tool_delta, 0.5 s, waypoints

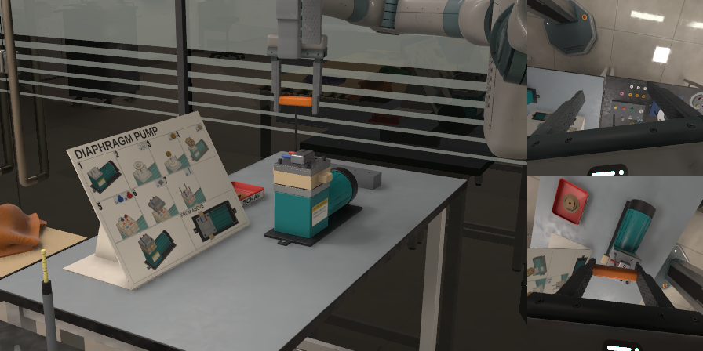R 75 352 1666, 0 100 0, 96 0 -29, 79. L 46 108 904, 0 100 0, -25 0 -97, 128. Base. Camera 640, 0 30 96, 100 0 0

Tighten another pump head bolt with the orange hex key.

R500501499501500359490 L500500500500500500500 B500500500
